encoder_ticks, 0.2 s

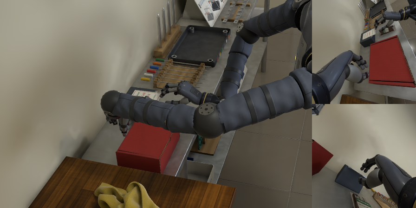R joints 49 36 -106 91 -54 -92 125, 581 -194 80, 89 -16 -43, 42 -7 90, 23, tips 15 28 124, 23 66 125, 6 66 125, -10 40 66, -21 39 60. L joints 76 22 -78 47 111 -63 -60, 676 103 152, -1 -6 -100, -25 97 -5, 13, tips 15 -33 125, 23 -61 126, 6 -61 125, -10 -40 66, -21 -39 59. Torso joints 743. Camera 293 1419 1182, 16 -81 -57, -99 -15 -7
2604,2457,843,3085,1428,1007,3467,23,15,28,124,23,66,125,6,66,125,-10,40,66,-21,39,60,2910,2294,1160,2580,3306,1327,1362,13,15,-33,125,23,-61,126,6,-61,125,-10,-40,66,-21,-39,59,743

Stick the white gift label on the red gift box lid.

2621,2448,834,3058,1444,1021,3485,22,15,28,124,23,66,126,6,66,125,-10,40,66,-21,39,59,2910,2293,1161,2578,3307,1326,1361,13,15,-33,125,23,-61,126,6,-61,125,-10,-40,66,-21,-39,60,742
